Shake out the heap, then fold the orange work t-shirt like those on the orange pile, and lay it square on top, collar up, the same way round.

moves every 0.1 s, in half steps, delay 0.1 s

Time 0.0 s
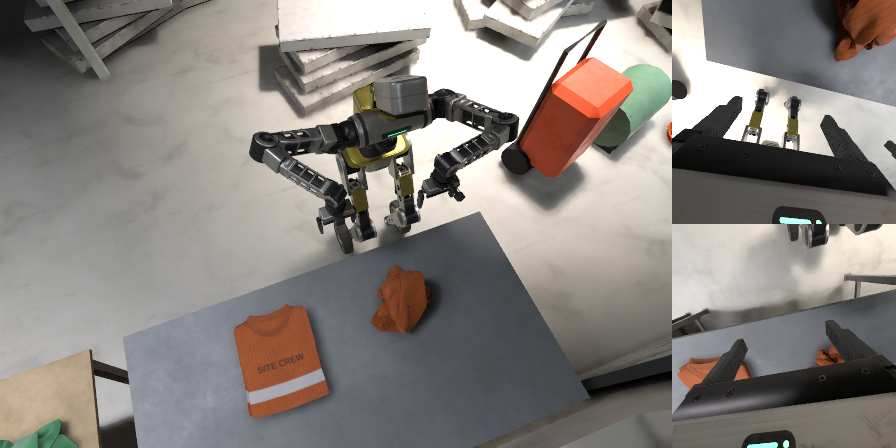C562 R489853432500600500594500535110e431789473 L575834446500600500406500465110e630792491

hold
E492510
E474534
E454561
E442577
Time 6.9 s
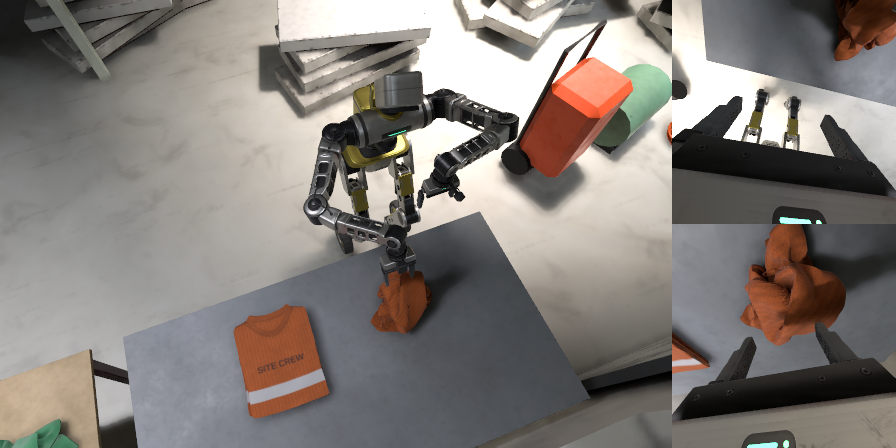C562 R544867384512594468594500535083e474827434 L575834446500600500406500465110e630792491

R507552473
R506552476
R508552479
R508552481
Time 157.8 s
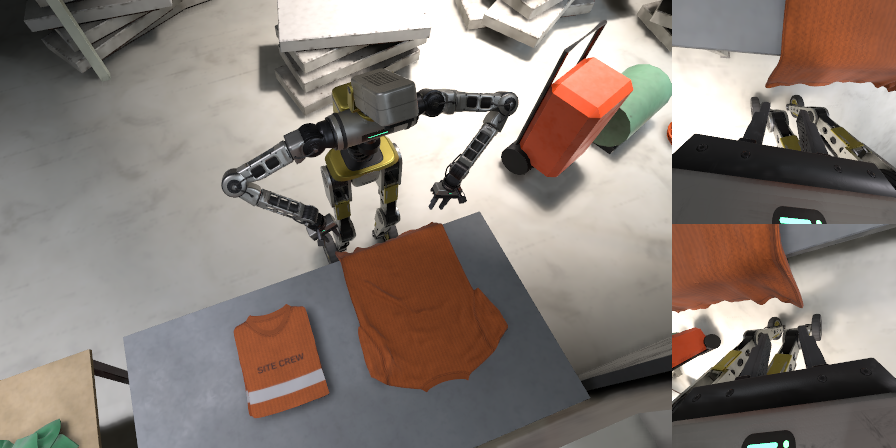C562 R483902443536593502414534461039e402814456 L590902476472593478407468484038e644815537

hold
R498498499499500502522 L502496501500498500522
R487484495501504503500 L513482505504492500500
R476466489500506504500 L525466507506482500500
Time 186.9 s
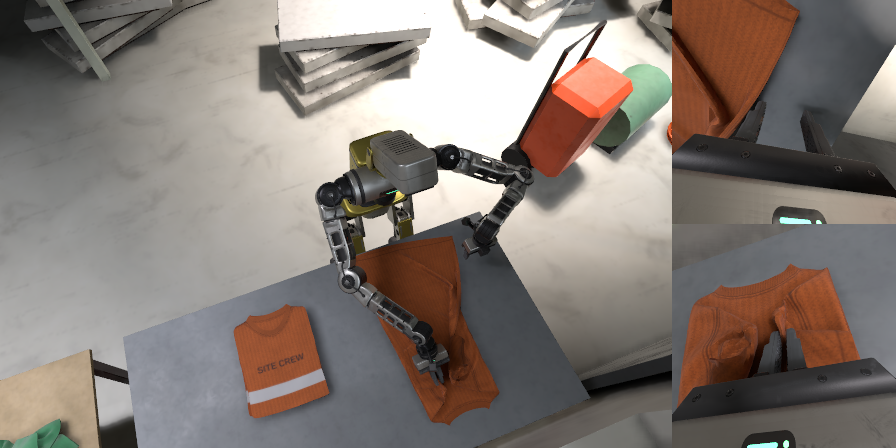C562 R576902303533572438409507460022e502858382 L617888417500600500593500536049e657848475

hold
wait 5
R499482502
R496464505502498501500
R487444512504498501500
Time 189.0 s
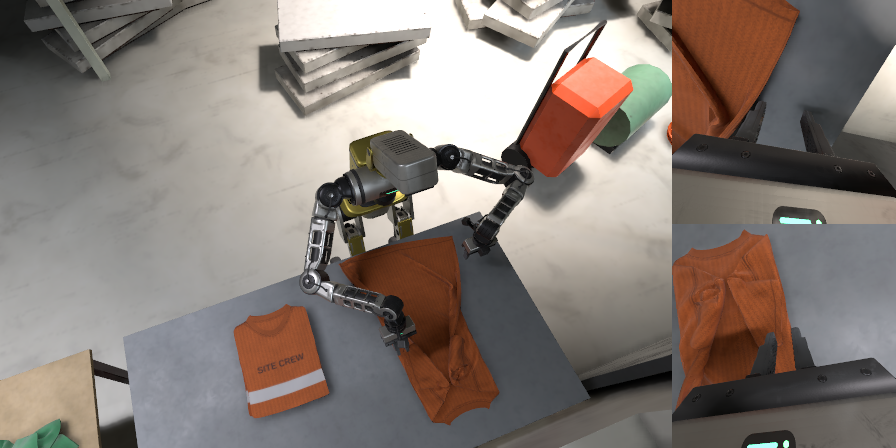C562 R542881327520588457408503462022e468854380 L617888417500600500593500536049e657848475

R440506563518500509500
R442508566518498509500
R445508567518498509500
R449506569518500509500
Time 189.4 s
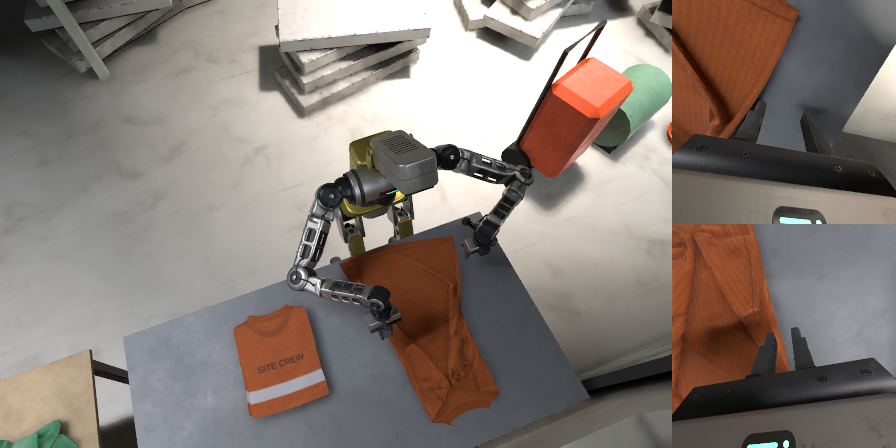C562 R528883343514594470408501461022e455854384 L616888417500600500593500536049e657848475

R451506569518502509500
R452510572518502509500e457490518
R454512573519502507500e457482518
R453512574519502507500
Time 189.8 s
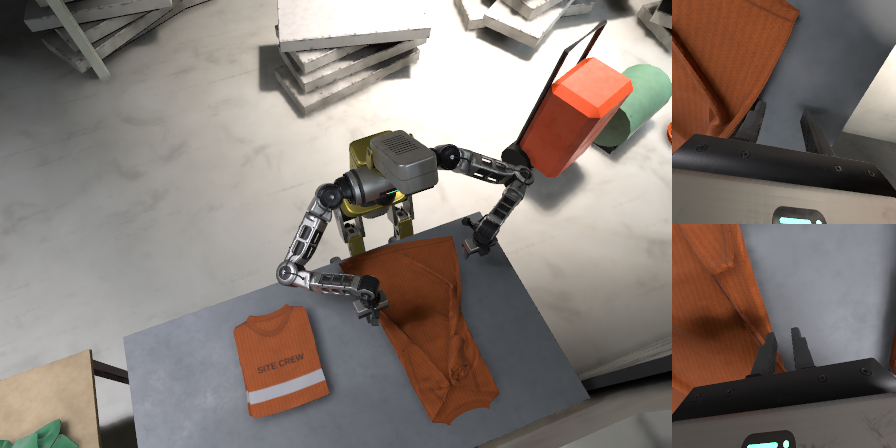C562 R517884358508598481408500462022e446852388 L617888417500600500593500536049e657848475

R455514575519502507500
R460514575519502507500e458478521
R462514573517504506500e463476520
R470510559513502505500e474486518
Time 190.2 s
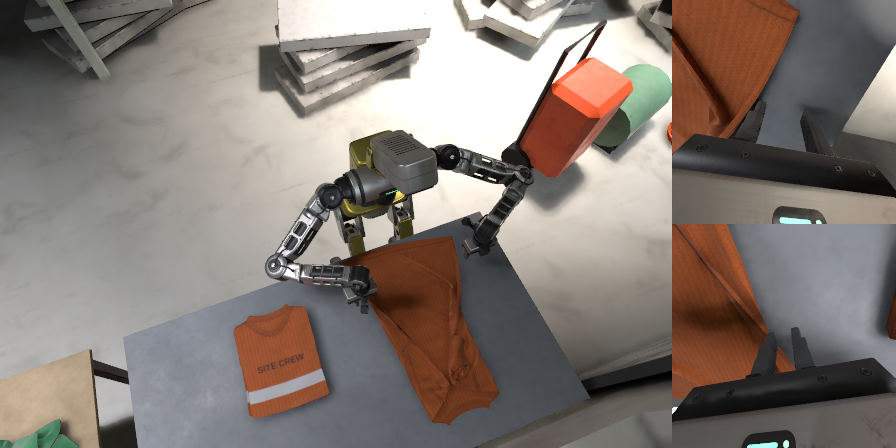C562 R508887374503600494407500464022e437848393 L616888417500600500593500536049e657848475

R480508544511500504500 L500500500
R489506524
hold
hold
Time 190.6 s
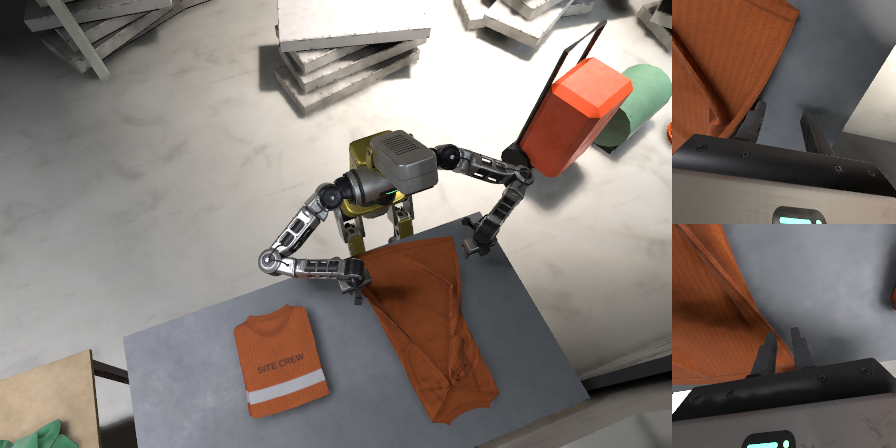C562 R504888382500600500407500464022e434847395 L616888417500600500593500536049e657848475

hold
B496500500
B484500500
B468500500
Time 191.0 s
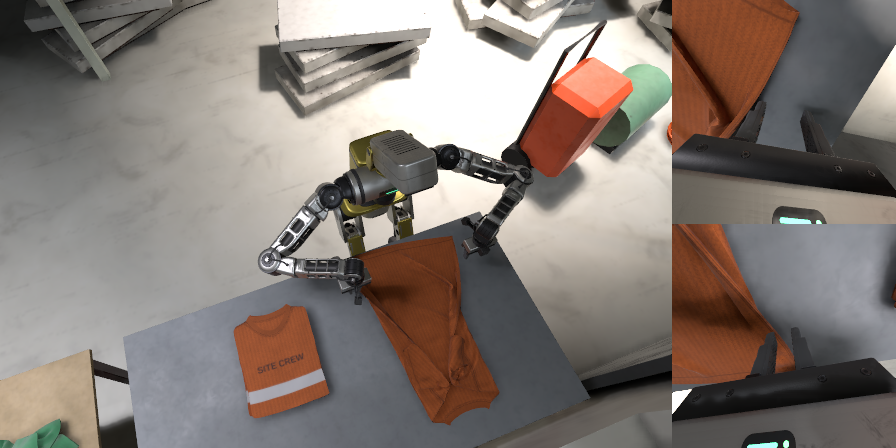C562 R503889384500600501407500464022e433847397 L616889419500600501593500536049e656848477

B455500500
B449500500
B450500500
B458500500
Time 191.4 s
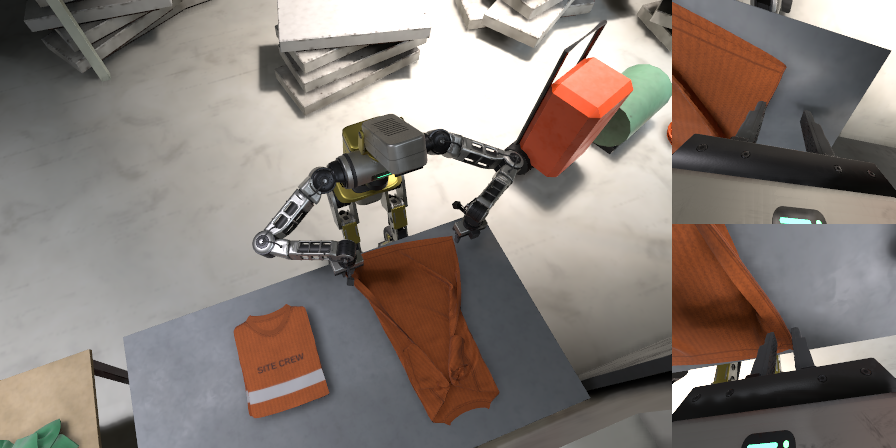C562 R497888402500600500407500464022e428847412 L609888437500600500593500536049e651848492

B471500500
B488500500
hold
hold
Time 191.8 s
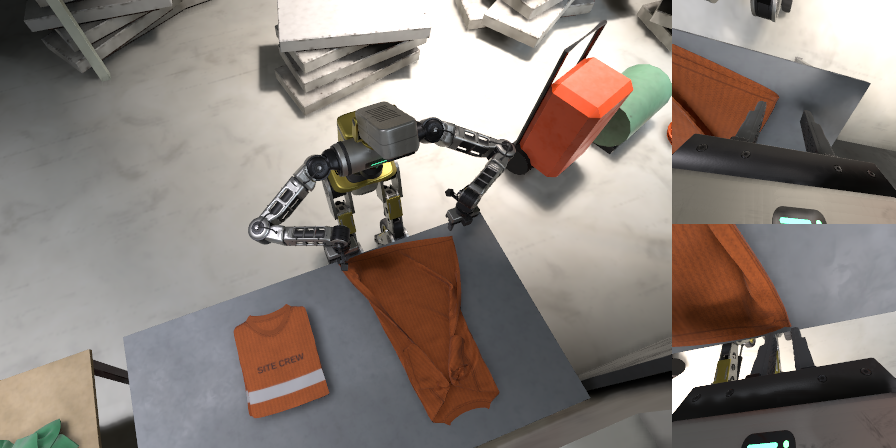C562 R493888412500600500407500464022e423847425 L605888447500600500593500536049e646848505

hold
hold
hold
R499506502500496500528 L496506494500506500500
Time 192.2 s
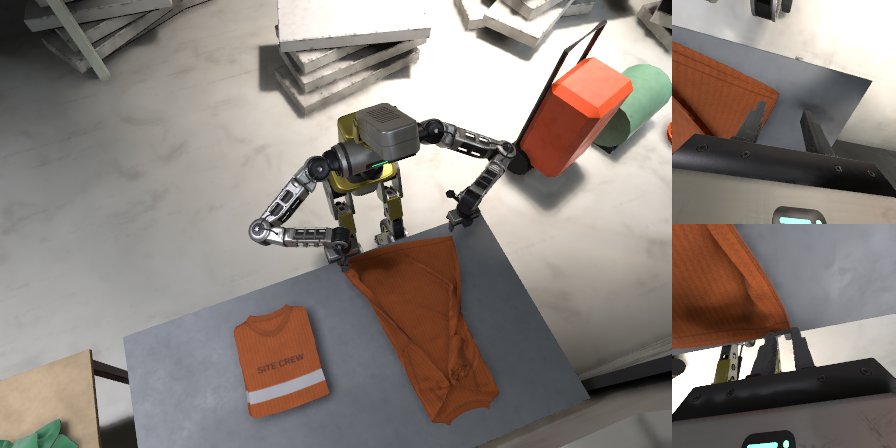C562 R493888411500600500407500464022e423847424 L606888446500600500593500536049e647848504

R498514506500490500500 L492514488500512500500
R495524509500486500500 L489522483500520500500
R494530511500482500500 L490530481500526500500
R495534509500478500500 L488536485500528500500
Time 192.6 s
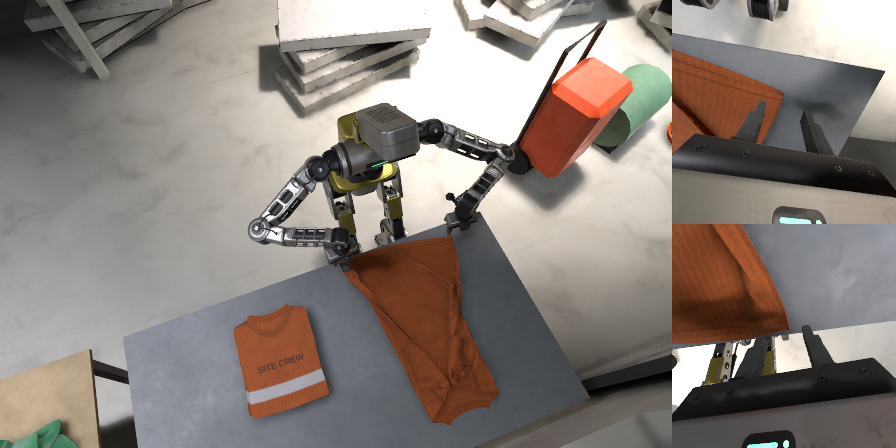C562 R492893413500600500411500455050e422848426 L604893443500600500598500522049e645851500

R498538506500480500500 L493538491500526500500
R499540502500488500500 L497540497498516499500
R500540500 L499538497
R500532500 L500532500500500500500
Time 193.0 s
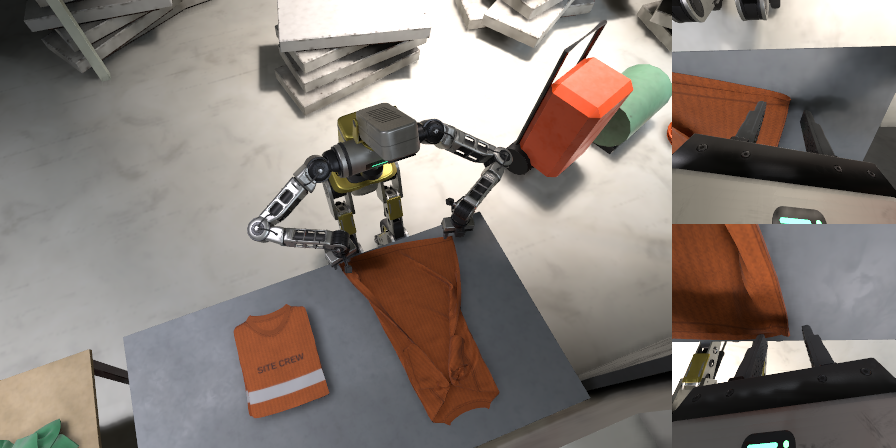C562 R492901414500600500416500446050e421850427 L603901442500600500600500510049e644853500

R500522500 L500522500
R500512500 L500512500
hold
hold
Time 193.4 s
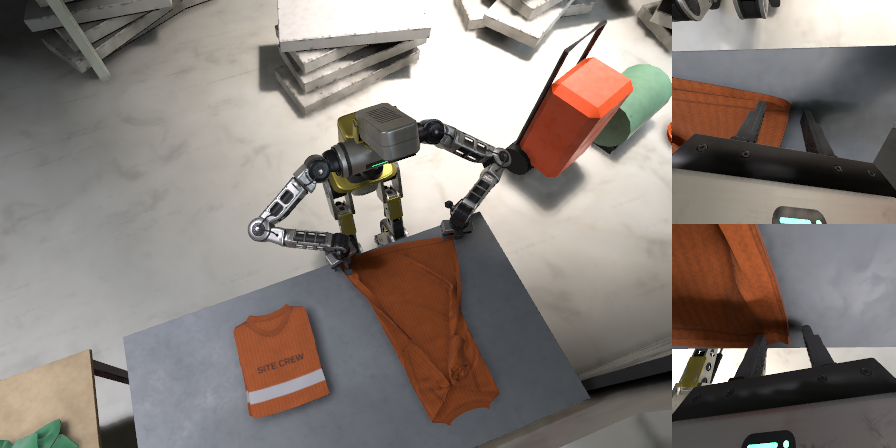C562 R492905414500600500416500446050e421851428 L603905442500600500600500510049e644855501

hold
R500500500 L500500500
R500502500 L500504500
R500506500 L500506500
R500506500 L500506500
R500506500 L500506500
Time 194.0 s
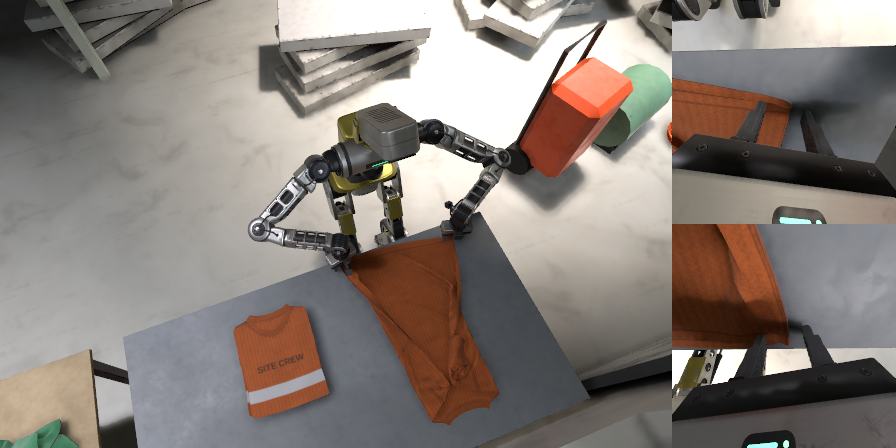C562 R492906414500600500416500446050e421851428 L603906442500600500600500510049e643855501

R500506500 L500506500
R500504500 L501504498
R501504498 L501504498
R501506498 L500506500
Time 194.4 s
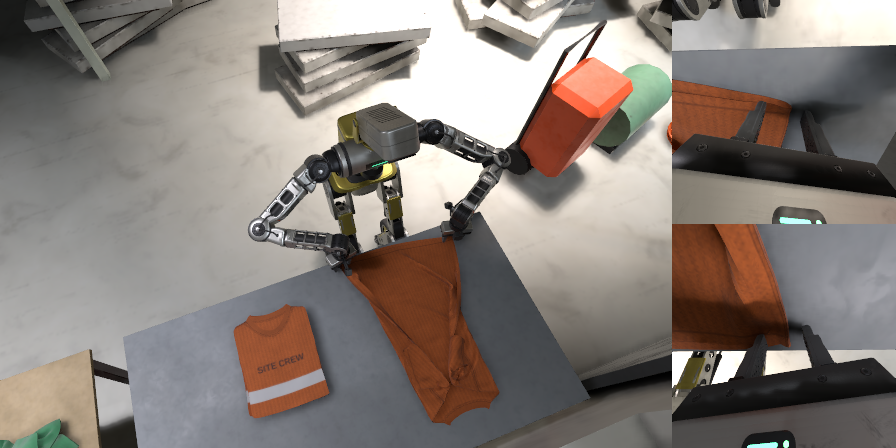C562 R492907414500600500416500446050e421852428 L603907441500600500600500510049e643855501

R500506500499500502500 L500508500
R500508500 L502510501
R500500500500500500500 L500500500
hold
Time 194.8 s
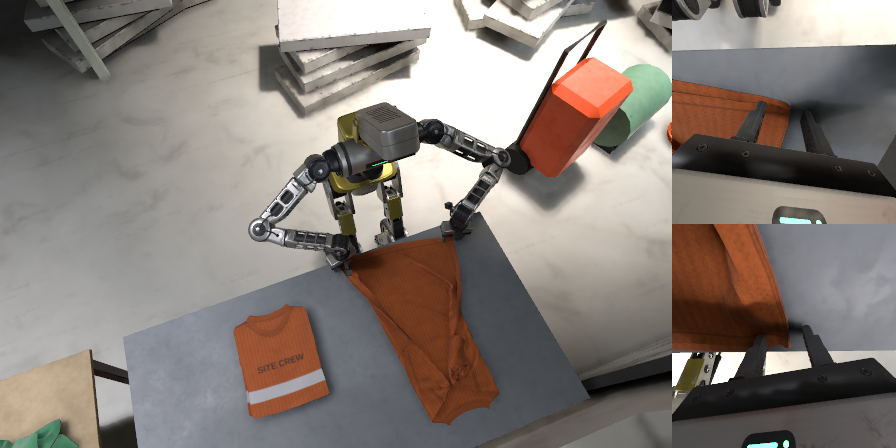C562 R492907414500600500416500446050e421852428 L603907441500600500600500510049e643855501

hold
hold
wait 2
R502502501501500498460 L500502500500500504460
R502504501502500494460 L500504500499500508460
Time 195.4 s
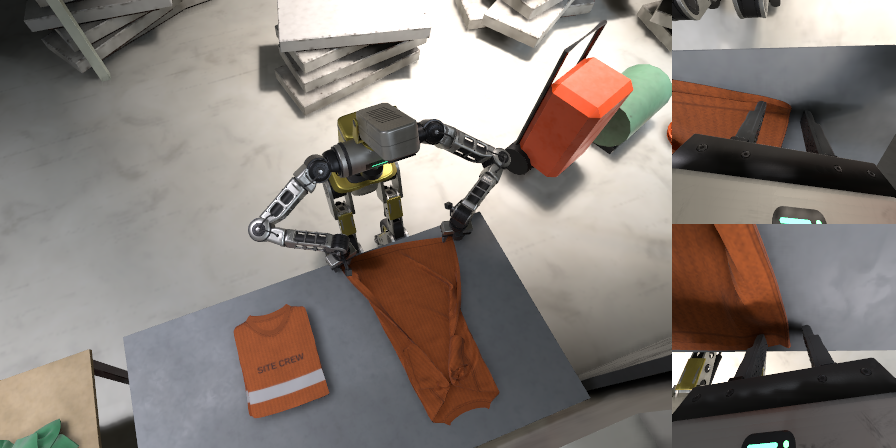C562 R492907414500600500416500446050e421852429 L602907441500600500600500510049e643855501

R500504500501500496460 L500504500498500506460
L502504501500500500493
L502504501501500498495
hold
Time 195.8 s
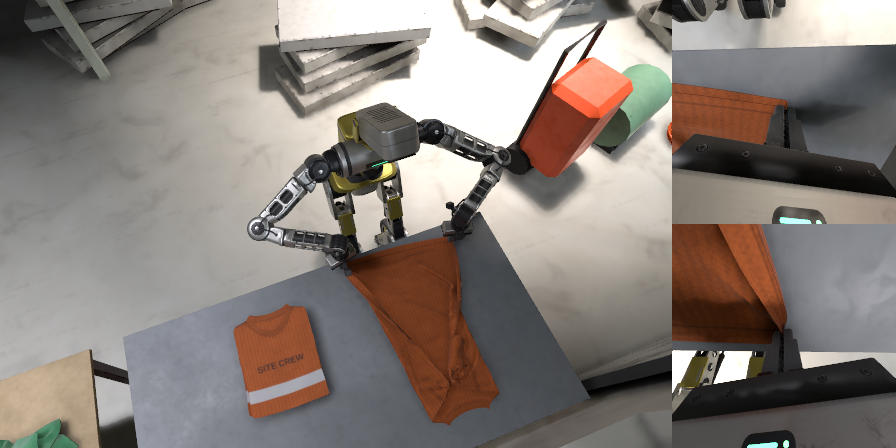C562 R492907414503600501416503446003e420851429 L602907441496600499599504510004e644855502

hold
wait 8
L497496503
L494488504501498498500
L489476507501496498500
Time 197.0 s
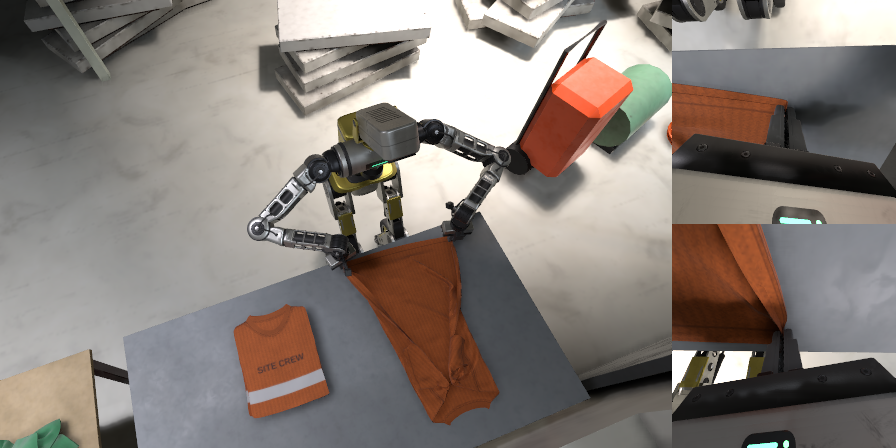C562 R492907414503600501416503446003e420851429 L602906442497600499599503510003e644855502

L485468507501496496500
L482466508501494496500
L480468508501494496500
L476470506501496496500
